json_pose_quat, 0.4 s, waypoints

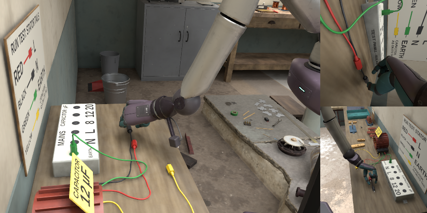R 628 59 38, 27 -68 -69, 95 32 6, 15, tips 15 26 124, 15 68 126, 6 43 74, -10 41 66, -21 39 60. Camera 491 869 509, 6 -90 -44, -99 -10 7
{"arm": {"position": [0.628, 0.059, 0.038], "rotation": [0.337, 0.545, 0.739, -0.209], "gripper": 0.015, "thumb": [0.015, 0.026, 0.124], "index": [0.015, 0.068, 0.126], "middle": [0.006, 0.043, 0.074], "ring": [-0.010, 0.041, 0.066], "little": [-0.021, 0.039, 0.060]}}

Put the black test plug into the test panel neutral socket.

{"arm": {"position": [0.639, 0.034, 0.011], "gripper": 0.008, "thumb": [0.015, 0.031, 0.124], "index": [0.015, 0.062, 0.126], "ring": [-0.010, 0.041, 0.065], "little": [-0.021, 0.039, 0.059]}}
